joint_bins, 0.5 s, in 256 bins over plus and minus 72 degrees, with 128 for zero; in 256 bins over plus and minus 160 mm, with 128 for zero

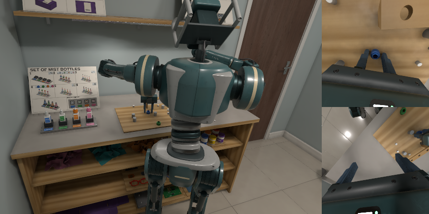R joints 91 14 -79 96 -88 101 -98, 417 3 256, 0 0 -100, 0 100 0, 110. L joints 77 57 -104 105 77 -68 -114, 414 274 27, -1 -1 -100, 26 -97 0, 37. Torso joints 442. Base. Camera -767 36 663, 89 11 -44, 17 -98 8

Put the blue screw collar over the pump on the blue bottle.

128 128 128 128 128 128 128 255 127 128 128 127 128 128 129 0 128 128 128 128
